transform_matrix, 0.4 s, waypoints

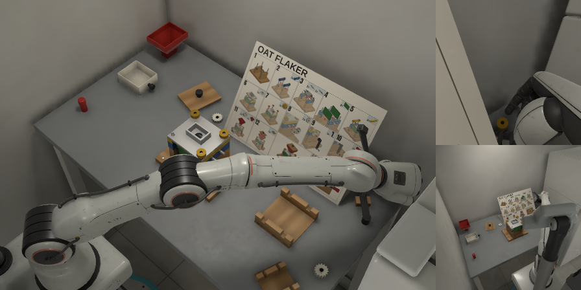R 829 -490 882, 41 29 -87, 57 -82 0, 21, tips 21 37 177, 22 96 178, 9 62 106, -14 57 94, -30 55 85. Base. Camera -110 -724 2101, 45 43 -78, 67 -74 -2
matrix: 0.709 0.574 0.409 0.829 0.497 -0.819 0.286 -0.490 0.499 0.000 -0.867 0.882; gripper: 0.021; thumb: 0.021 0.037 0.177; index: 0.022 0.096 0.178; middle: 0.009 0.062 0.106; ring: -0.014 0.057 0.094; little: -0.030 0.055 0.085
base: 0.000 0.000 0.000

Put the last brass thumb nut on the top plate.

matrix: 0.709 0.572 0.411 0.834 0.497 -0.820 0.285 -0.487 0.500 0.002 -0.866 0.871; index: 0.021 0.096 0.179
